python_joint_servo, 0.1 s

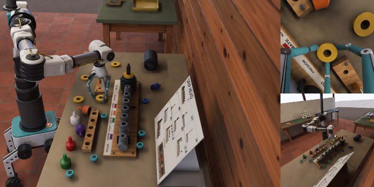R joints 103 90 -104 113 -93 84 105, 395 -423 19, 0 0 -100, -14 99 0, 53, tips 0 -34 199, 29 17 199, -27 16 199. Torso joints 269. Base. Camera 132 -1836 1024, 27 78 -56, 95 -31 2
arm.servo_j([1.806, 1.574, -1.814, 1.975, -1.623, 1.468, 1.837])
arm.gripper.move(0.053)
arm.move_thumb(0.000, -0.034, 0.199)
arm.move_index(0.029, 0.017, 0.199)
arm.move_middle(-0.027, 0.016, 0.199)
torso.move(0.269)
base.move(0.000, 0.000, 0.000)

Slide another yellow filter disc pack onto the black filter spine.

arm.servo_j([1.851, 1.578, -1.741, 1.981, -1.578, 1.577, 1.837])
arm.gripper.move(0.037)
arm.move_thumb(0.000, -0.018, 0.195)
arm.move_index(0.008, 0.005, 0.194)
arm.move_middle(-0.006, 0.003, 0.193)
